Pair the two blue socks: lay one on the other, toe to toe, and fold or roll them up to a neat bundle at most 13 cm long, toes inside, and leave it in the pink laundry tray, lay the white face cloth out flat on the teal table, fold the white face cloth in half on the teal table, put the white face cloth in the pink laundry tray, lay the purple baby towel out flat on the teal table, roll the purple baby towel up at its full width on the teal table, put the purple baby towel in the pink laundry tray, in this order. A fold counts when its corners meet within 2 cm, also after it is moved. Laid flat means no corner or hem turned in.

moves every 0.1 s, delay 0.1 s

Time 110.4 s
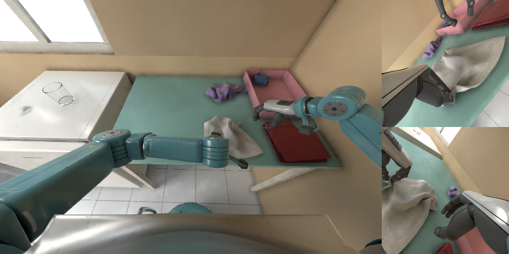C555 R569604326497600504444495583036t515522624i521572625m504572625e622573246 L522623309500600502480502402001t513466625i517449625m505449626e444584290 E500555

R498524467499514499500
R497527460499516499500e505501462
R496526462499515499500e500507463
R497526469499513500500
R498525477499510500500
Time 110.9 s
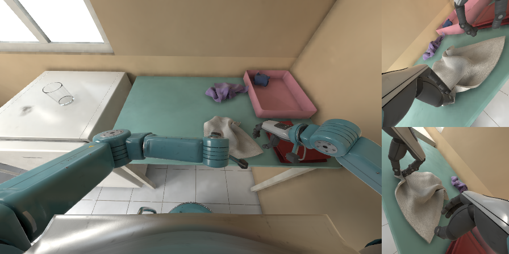C555 R568619308499600503468497595034t515523624i521571625m504571625e623575228 L522623309500600502480502402001t513466625i517450625m505449626e444584290 E500555

R499523487
R500520495
R500512500
R500505500
hold
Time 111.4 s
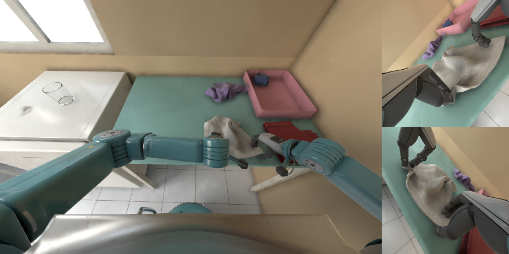C555 R568625305499600503470497595034t515523624i521571625m504571625e621579224 L522623309500600502480502402001t513466625i517450625m505449626e444584290 E500555

hold
R500500500500501500500
R500501500
R500502500t500502500i500497500m500498500
R500502501t500504500i500495500m500495500
R499501502t500504500i500495500
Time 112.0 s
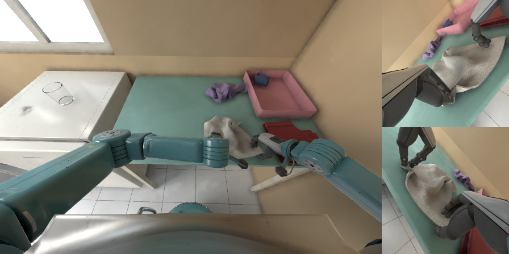C555 R568626306499600503471497596032t515523624i521570625m504570625e620579224 L522623309500600502480502402001t513466625i517450625m505449626e444584290 E500555

R499501503t500504500i500495500m500496500
R499502503t500504500i500495500m500496500
R499502503i500495500m500496500
R499502503t500504500i500495500m500496501
R499502503t500504500i500495500m500496501
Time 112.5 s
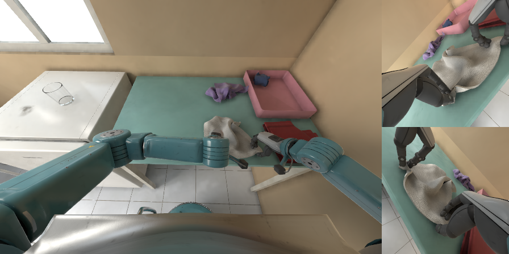C555 R567626307499600503471497596018t515529624i521562625m504563625e619581225 L522623309500600502480502402001t513466625i517450625m505449626e444584290 E500555

R499502502t500504500i500495500m500496501
R500503501t500504500i500495500m500496500
R500503500t500504500i500495500m500496500
Rt500505500i500495500m500496500
Rt500505500i500494500m500496501
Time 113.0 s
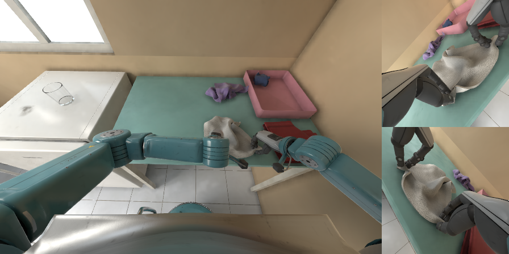C555 R567626308499600504471496596006t515534625i521555626m504555625e619581226 L522623309500600502480502402001t513466625i517450625m505449626e444584290 E500555

Rt500506500i500494500m500496501
Rt500507499i500499499m500495500
Rt500504499m500494500
Rt500505498i500498499m500496499
Rt500512496i499491497m500497498
